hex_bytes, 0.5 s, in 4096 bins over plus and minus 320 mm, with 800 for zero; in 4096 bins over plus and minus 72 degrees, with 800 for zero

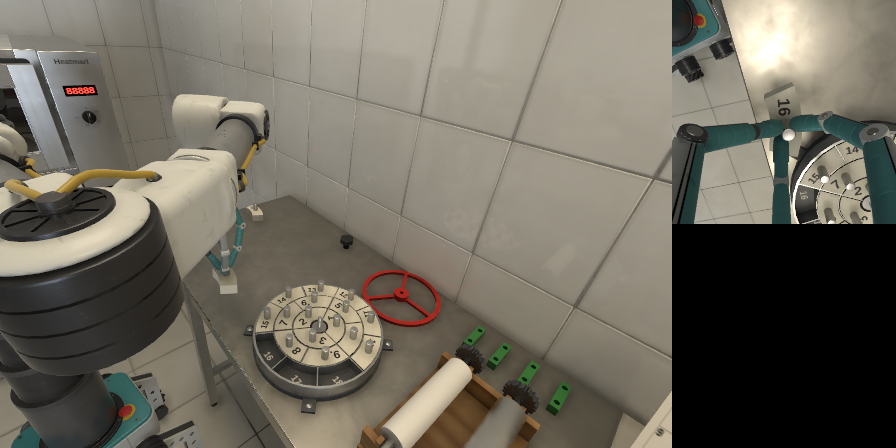R -201 428 524, 0 100 1, 100 0 -3, 7, tips 0 -7 198, 11 7 200, -10 2 199. Base. Camera 543, 4 51 86, 100 -7 0

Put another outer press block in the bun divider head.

7428EE7FA8007FDD8FFFF8007F08057F17FF7FC80F8127FD800800800
